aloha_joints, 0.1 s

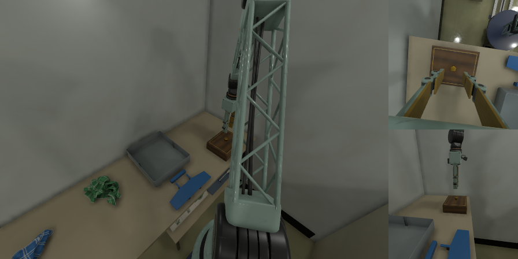R joints 54 42 108 -1 30 126, 461 -606 984, 0 -1 -100, -2 100 -1, 61. Torso joints 223. Base. Camera 40 151 1662, 54 -54 -64, -70 -71 0
[0.948, 0.728, 1.888, -0.020, 0.516, 2.195, 0.34, 0.223, 0.000, 0.000, 0.000]

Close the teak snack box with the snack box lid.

[0.953, 0.725, 1.883, 0.006, 0.527, 2.168, 0.34, 0.223, 0.000, 0.000, 0.000]
